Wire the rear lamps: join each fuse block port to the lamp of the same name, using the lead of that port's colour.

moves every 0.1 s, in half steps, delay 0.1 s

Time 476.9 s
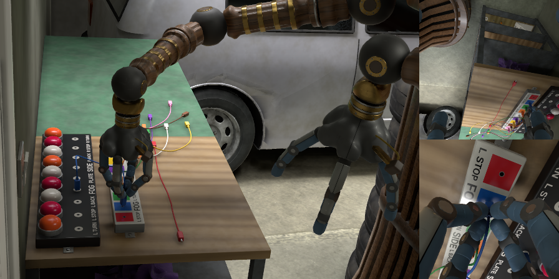C525 R465703603500600500403500523009t500485677i514500677m500514676r486500677e511618696 L571643512491598519465515407195t500610679i610500679m500390679r390500679e670570451

R503500503t500500502i501500503m500501503r499500503
R503502503t500500503i501500503m500501503r499500503
Rt500499501i499500500m500499500r501500500
Rt500505497i492500496m500492496r508500496
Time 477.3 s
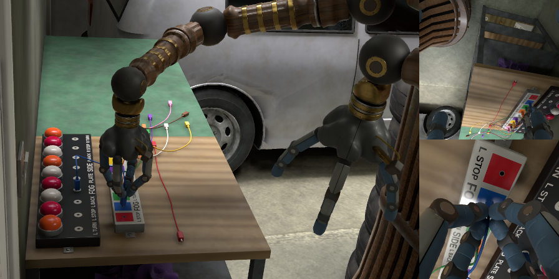C525 R464703603500600500403500523007t500486679i512500678m500513678r487500678e511618696 L571643512491598519465515407195t500610679i610500679m500390679r390500679e670570451

R502500501t500507496i490500495m500490495r510500495
Ri490500495m500490495r510501495
R502504501t500506497i489501494m500490495r511501494e496494493
R502508501t500507497i487500493m500489494r512501493e499498494
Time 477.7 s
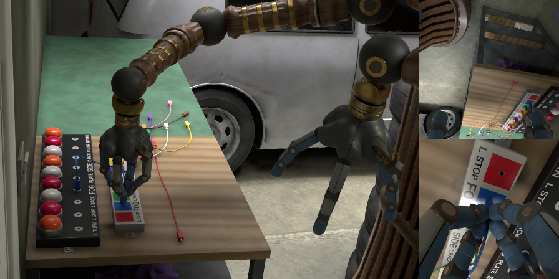C525 R464704603500600500403500523003t500489677i511500678m500511678r488500678e510617696 L571643512491598519465515407195t500610679i610500679m500390679r390500679e670571451

R502510501t500508496i486500492m500488493r513500492
R503514503t500508495i485500491m500487492r514500491
R503516503t500509495i484500490m500485491r516500491
R502514501t500508495i485500491m500486491r515500491
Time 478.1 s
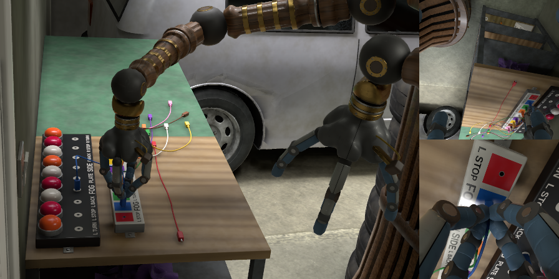C525 R464705603499600500403499523002t500490677i511500678m500511678r488500678e511618696 L571643511491598519465515407195t500610679i610500679m500390679r390500679e670571451

R504512501t500507496i486500492m500487492r514500492
Rm500488493r513500493
Rt500506497i487500493
Ri488500493m500489493r512500493
Rt500505497m501489494
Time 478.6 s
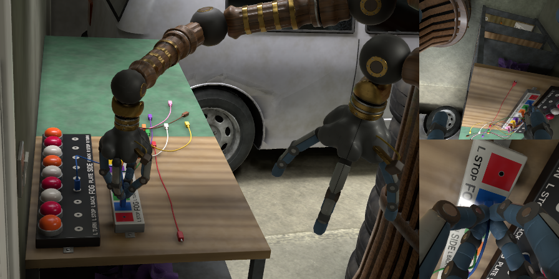C525 R464705603500600500403499523002t500490677i511500678m499511678r488500678e511618695 L571643512491598519465515407195t500610679i610500679m500390679r390500679e670571451

R504510501t500503497i491500494m501492494r509500494
R502506501t500493500i502500498m501503498r498500498
R502502501500500500500t500481502i517500500m501516500r484500500
R502496501t500483502i522500502m500522502r479501502
R503492503t500484502i520500503m500519503r480501503
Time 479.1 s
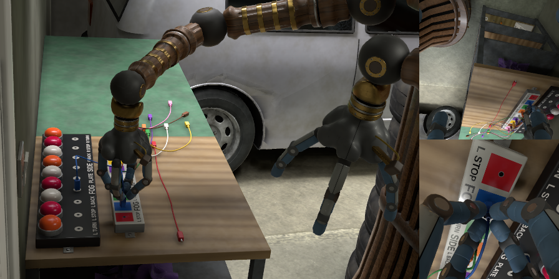C525 R464705603500600501403500523029t500474678i523500677m500523677r477500677e511618695 L570643511491598519465515407195t500610679i610500679m500390679r390500679e670571451

R503490503r489500501
Ri504500500r496500500
Rt500499500
hold
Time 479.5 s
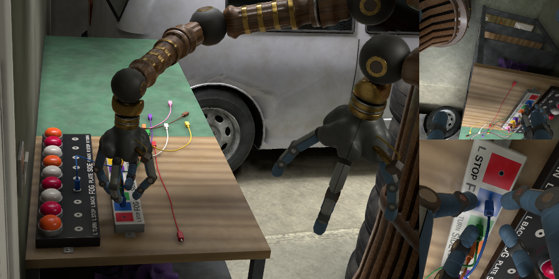C525 R464704603500600501403499523047t500466679i533500679m500534679r466500679e510618696 L571643512491598519465515407195t500610679i610500679m500390679r390500679e670570451

hold
R501488504495502497500
R501474504488506493500
R501452506483510490500
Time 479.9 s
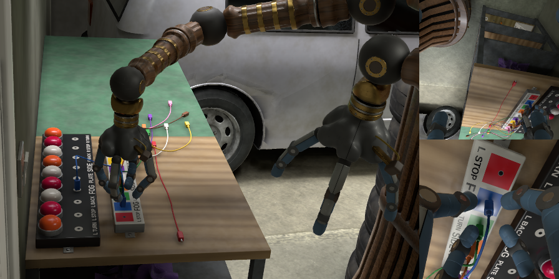C525 R464702603502600497403503525047t500467679i534500679m500534679r466500679e511618698 L571643511491598519465515407195t500610679i610500679m500390679r390500679e670570451

R508436506479510489500e505492536
R522424505477510489500
R540422503477510489500
R564438503479510489500
